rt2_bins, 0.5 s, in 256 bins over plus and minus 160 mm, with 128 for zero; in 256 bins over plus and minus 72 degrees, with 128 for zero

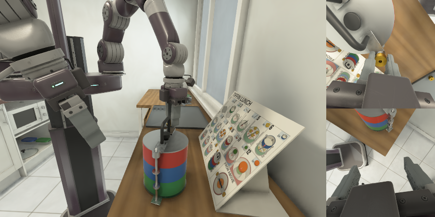R 509 -26 1118, -2 36 -93, 100 4 0, 94. L 460 250 1053, 0 0 -100, -99 14 0, 24. Base. Camera 820 -72 1250, -75 59 -30, 61 79 1

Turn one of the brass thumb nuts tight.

0 128 128 128 128 128 128 0 128 128 128 128 128 32 255 128 128 128
